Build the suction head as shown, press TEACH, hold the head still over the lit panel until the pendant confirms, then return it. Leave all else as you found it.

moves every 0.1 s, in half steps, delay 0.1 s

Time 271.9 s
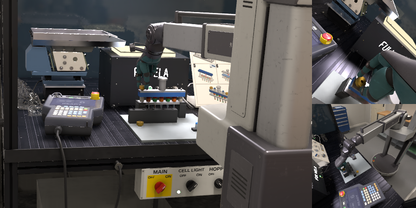C514 R492600716499600500472500596000t505534622i525561622m506535581r491530575l483532565e515548668

Rt513514494i495488496
Rt512515494i496487496
Rt511516494
Rt504500499i497502500
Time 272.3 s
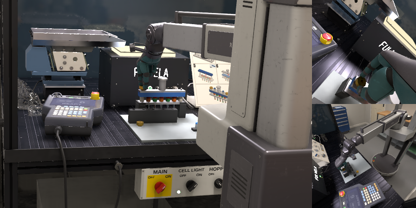C514 R492600716499600500472500596003t512531622i517564622m506535581r491530575l483532565e515548668

Rt502497499i499504500
Rt501496499i500505500
Rt497498500i503504500
Rt491501500i508501500
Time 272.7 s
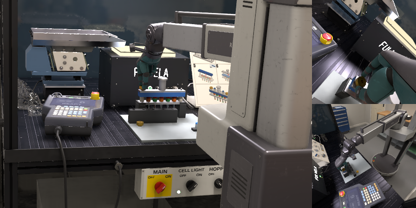C514 R492600716499600500472500596009t515527622i516568622m506535581r491530575l483532565e515548668

Rt487505500i513496500
Rt487507500i513493500
Rt494508500i507492500
Rt502511499i498490498
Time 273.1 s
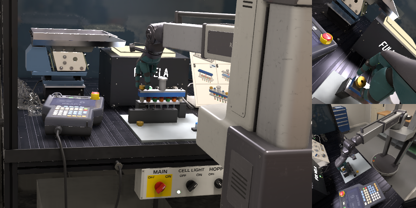C514 R492600716499600500472500596002t500532622i530564623m506535581r491530575l483532565e515548668

Rt510514498i493486497
Rt511515497i492486496
Rt512510498i495491497
Rt512510497i495491497
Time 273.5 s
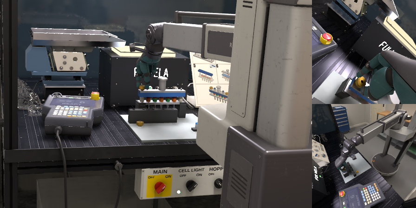C514 R492600716499600500472500596000t502535622i526558622m506535582r491530575l483532565e515548668

Rt513511496
Rt513512496i495490497
Rt513512495i494489496
Rt513513495
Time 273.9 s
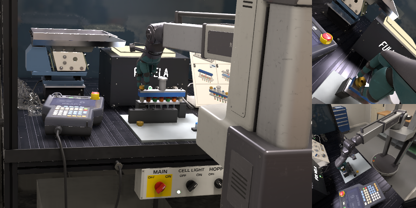C514 R492600716499600500472500596000t505533622i524561623m506535581r491530575l483532565e515548668

Rt513514494i495488496
hold
Rt510517494
Rt503499499i499503500
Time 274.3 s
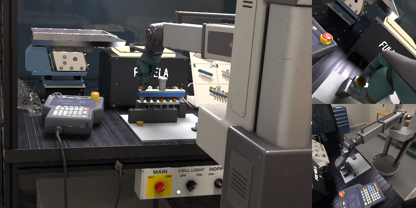C514 R492600716499600500472500596004t513530622i516564622m506535581r491530575l483532565e515548668

Rt501496499i499506500
Rt499497499i501505500
Rt493499500i506502500
Rt488503500i511498500
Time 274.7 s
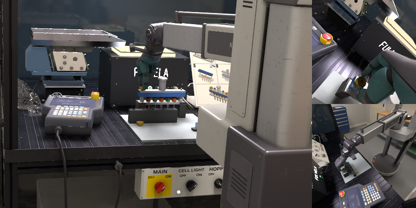C514 R492600716499600500472500596009t514527621i516569622m506535581r491530575l483532565e515548668

Rt486507500i513494500
Rt491508500i509493500
Rt499510500i502491499
Rt508513499i495487498
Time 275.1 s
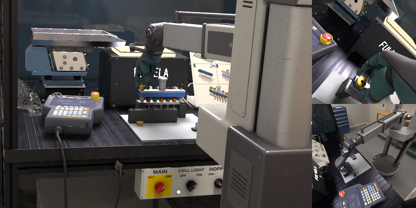C514 R492600716499600500472500596000t500534622i530563623m506535581r491530575l483532565e515548668

Rt511515497i492485496
Rt512511498i494490497
Rt512510497i495491497
Rt513511497
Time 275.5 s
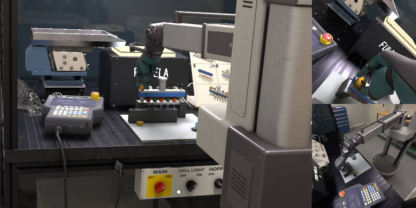C514 R492600716499600500472500596000t502535622i526558622m506535582r491530575l483532565e515548668

Rt513512496i495491497
Rt514512496i495491497
Rt514513495i494490496
Rt514514494i495488496
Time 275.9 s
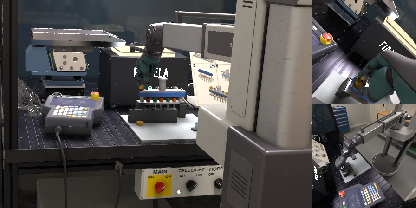C514 R492600716499600500472500596000t506533622i523562623m506535581r491530575l483532565e515548668

Ri496487496
hold
Rt503500499i497502500
Rt502497499i499505500
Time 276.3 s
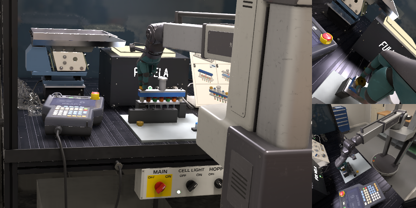C514 R492600716499600500472500596004t514530622i516564622m506535581r491530575l483532565e515548668

Rt501496499i500505500
Rt496498500i504503500
Rt490501500i510500500
Rt486506500i513496500
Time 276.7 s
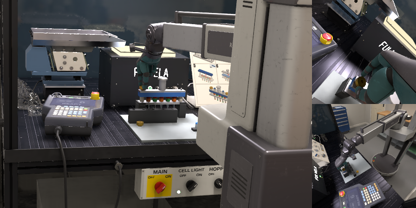C514 R492600716499600500472500596010t512527622i518569623m506535581r491530575l483532565e515548668

Rt488508500i512493500
Rt495509500i504492500
Rt505511499i497489498
Rt511514497i493485496
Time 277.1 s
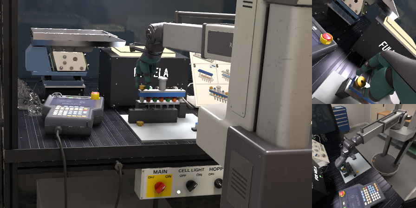C514 R492600716499600500472500596000t500534622i530561622m506535582r491530575l483532565e515548668

Rt513511498i494489497
hold
Rt512510497i494491497
Rt513511496
Rt513512496i494490497
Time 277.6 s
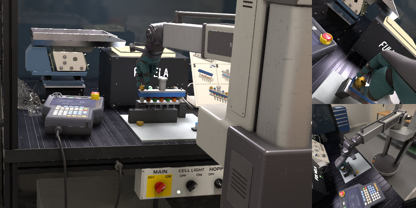C514 R492600716499600500472500596000t503535622i526559622m506535581r491530575l483532565e515548668

Rt513513495i495489496
Rt513514495i495488496
Rt512515494i496487496
Rt511516494
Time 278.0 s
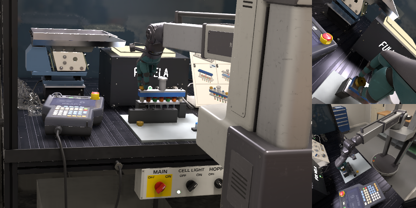C514 R492600716499600500472500596002t508532622i521563623m506535581r491530575l483532565e515548668

Rt505500499i497502500
Rt503498499i498504500
Rt502496499i499506500
Rt498498500i502504500
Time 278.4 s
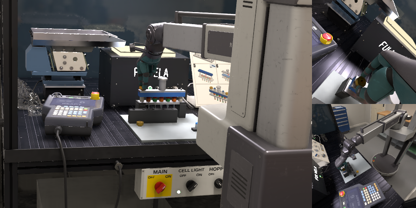C514 R492600716499600500472500596006t514529622i516566623m506535581r491530575l483532565e515548668

Rt492500500i507501500
Rt487504500i512497500
Rt487507500i513493500
Rt492508500i508492500
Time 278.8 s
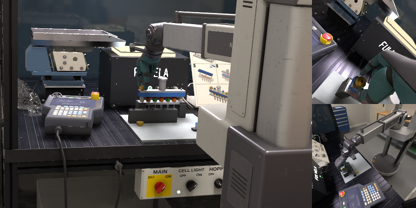C514 R492600716499600500472500596008t507528622i523568623m506535581r491530575l483532565e515548668

Rt501510499i500490498
Rt509513498i494487497
Rt512515497i493486496
Rt512510498i494491497
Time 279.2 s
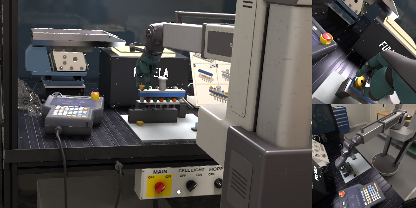C514 R492600716499600500472500596000t501535622i528558622m506535582r491530575l483532565e515548668

Rt512510498
Rt513511497i495491497
R502502502t513512496i495490497
Rt513512495i495490496
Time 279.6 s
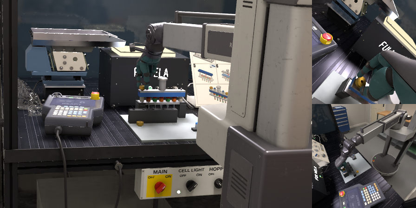C514 R492600716499600500472500596000t504534623i525560622m506535581r491530575l483532565e515548668

Rt513513494i494489496
Rt513515494
Ri497487497
Rt510517494i499487497
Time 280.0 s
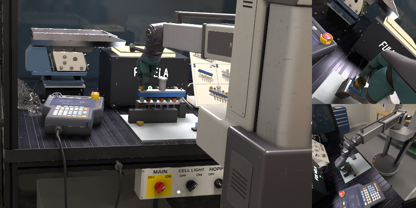C514 R492601716499600500472500596003t510531622i519563622m506535581r491530575l483532565e515548668

Rt503500499i498503500
Rt502497499i499506500
R500500500t500497499i500506500
Rt495499500i505503500
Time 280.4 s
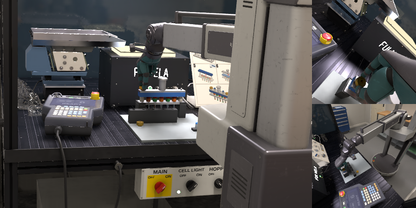C514 R492601716499600500472500596007t514528622i516566623m506535581r491530575l483532565e515548668

Rt489502500i511499500
Rt486506500i513495500
Rt489508500i510493500
Rt497509500i503491499
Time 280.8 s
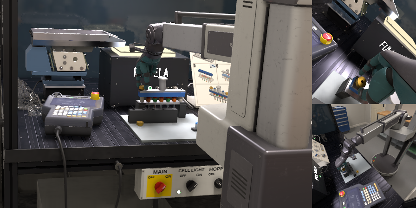C514 R492601716499600500472500596006t504529622i526567623m506535581r491530575l483532565e515548668

Rt506512499i496488498
Rt512515497i493485496
Rt513511498i494490497
hold
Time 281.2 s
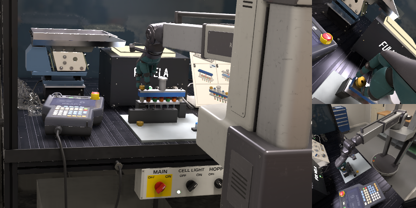C514 R492601716499600500472500596000t502535622i528557622m506535582r491530575l483532565e515548668

Rt513511497
Rt513512496i495491497
Rt514512495i494491497
Rt514513495
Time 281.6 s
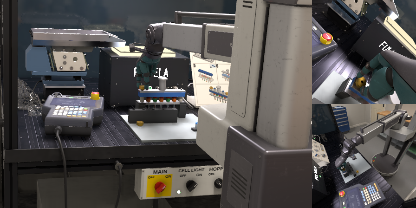C514 R492601716499600500472500596000t503534622i525559622m506535581r491530575l483532565e515548668

Rt514514494i495489496
Ri496487496
Rt511516494
Rt504500499i497502500
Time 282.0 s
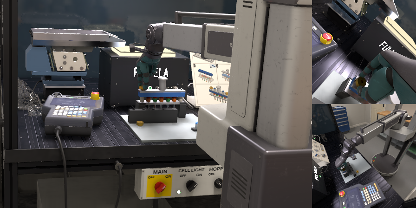C514 R492601716499600500472500596003t511531622i518563623m506535581r491530575l483532565e515548668

Rt502498499i499505500
Rt500496499i500506500
Rt497498500i503504500
Rt491501500i509500500
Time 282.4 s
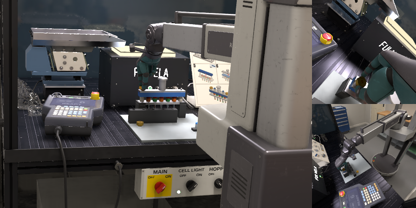C514 R492601716499600500472500596008t515528622i515568623m506535581r491530575l483532565e515548668

Rt487505500i513496500
Rt487507500i512493500
Rt494508500i506492500
Rt502511499i498489498
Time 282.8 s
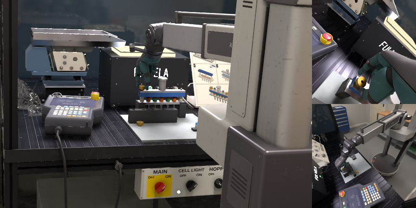C514 R492601716499600500472500596004t502531622i528566623m506535581r491530575l483532565e515548668

Rt509514498i493486497
Rt511515497i493486496
Rt512511498i495491497
Rt513511497
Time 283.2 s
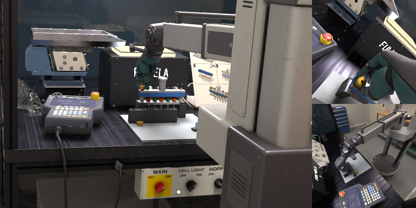C514 R492600716499600500472500596000t502535622i527558622m506535582r491530575l483532565e515548668

Ri495491497
Rt513512496i494491497
Rt514512495
Rt514513494i495489496
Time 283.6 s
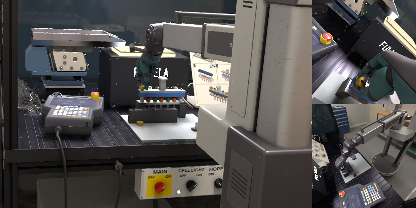C514 R492600716499600500472500596000t504534622i524560622m506535581r491530575l483532565e515548668

Rt513515494i496488496
Rt512516494
Ri498486496
Rt503499499i498504500
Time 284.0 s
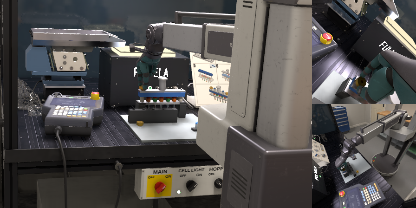C514 R492601716499600500472500596003t512531622i518563622m506535581r491530575l483532565e515548668

Rt501496499i499506500
Rt498497499i501505500
Rt493499500i506502500
Rt488503500i511498500
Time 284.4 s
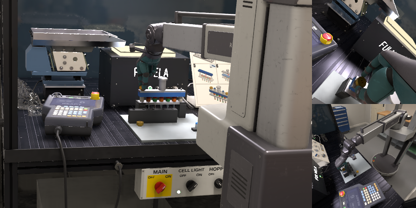C514 R492601716499600500472500596009t515527622i516568622m506535581r491530575l483532565e515548668

Rt486507500i513494500
Rt491508500i509493500
Rt499510499i502491499
Rt508513498i495487497
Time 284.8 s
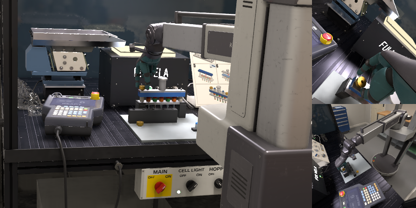C514 R492601716499600500472500596002t500533622i530564623m506535581r491530575l483532565e515548668

Rt512515497i493485496
Rt513511498i495491497
Ri495491497
Rt512511497i494491497
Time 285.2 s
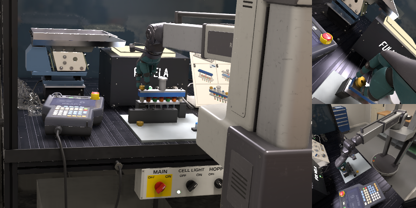C514 R492600716499600500472500596000t502535622i528558622m506535582r491530575l483532565e515548668

Rt513511496
Rt513512495i494490496
Rt514513495
Ri495488496
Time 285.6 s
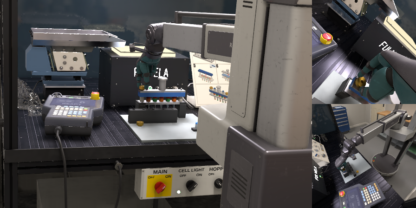C514 R492600716499600500472500596000t505533622i523561622m506535581r491530575l483532565e515548668

Rt512516494
Rt511516494i498487497
Rt504500499i497502500
Rt502497499i498505500
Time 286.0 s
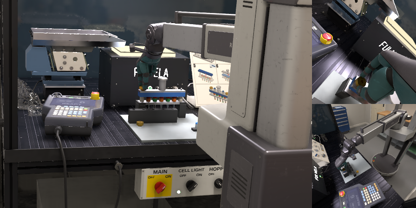C514 R492601716499600500472500596003t513531622i517564623m506535581r491530575l483532565e515548668

Rt500496499i499505500
Rt496498500i504503500
Rt491501500i510500500
Rt486505500i513495500
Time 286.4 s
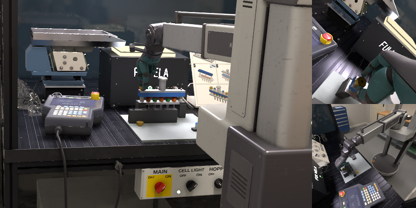C514 R492601716499600500472500596009t513527622i516569623m506535581r491530575l483532565e515548668

Rt488508500i512493500
Rt495509500i504492500
Rt505512499i497489498
Rt511514497i493486496
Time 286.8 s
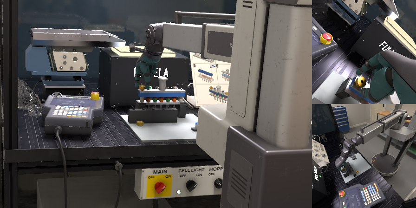C514 R492601716499600500472500596000t499534622i531562623m506535581r491530575l483532565e515548668

Rt513511498i494490497
hold
Rt512511497i495491497
Rt513511496i495491497
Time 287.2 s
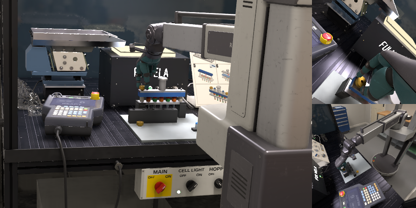C514 R492601716499600500472500596000t503535622i526558622m506535582r491530575l483532565e515548668

Rt513512496i494490497
Rt513513495
Rt513514494i495488496
Rt512515494i496487496
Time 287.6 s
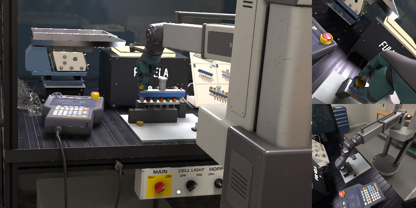C514 R492600716499600500472500596001t507532622i522562623m506535581r491530575l483532565e515548668

Rt511516494
Rt505501499i497502500
Rt503498499i499504500
Rt502496499i499506500
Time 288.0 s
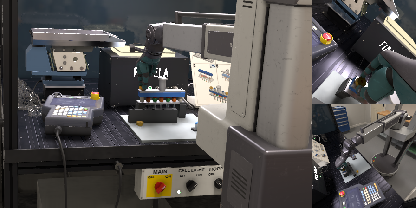C514 R492601716499600500472500596004t513530622i516564623m506535581r491530575l483532565e515548668

Rt498498500i502504500
Rt492500500i507501500
Rt487504500i512497500
Rt487507500i513493500
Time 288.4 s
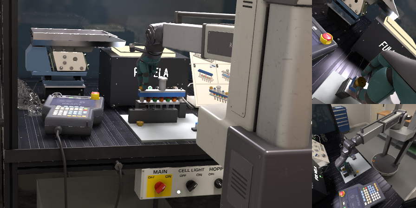C514 R492601716499600500472500596010t512527622i518569623m506535581r491530575l483532565e515548668

Rt492508500i508493500
Rt501510499i500490498
Rt509513498i494487497
Rt512515497i493486496
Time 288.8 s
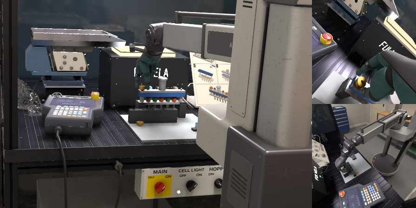C514 R492601716499600500472500596000t500534622i530561622m506535582r491530575l483532565e515548668

Rt513510498i495491497
hold
Rt513511497i495491497
Rt513511496i494491497
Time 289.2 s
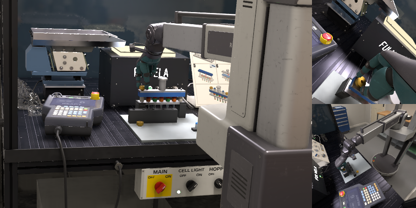C514 R492600716499600500472500596000t503535622i527558622m506535581r491530575l483532565e515548668

Rt513512495
Rt513513495i494489497
Rt513514494i495488496
Rt512515494i496487496
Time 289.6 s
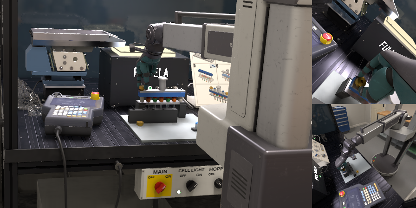C514 R492601716499600500472500596001t507532622i522562623m506535581r491530575l483532565e515548668

R502502502
Rt503499499i498503500
Rt501497499i499506500
Ri501506500
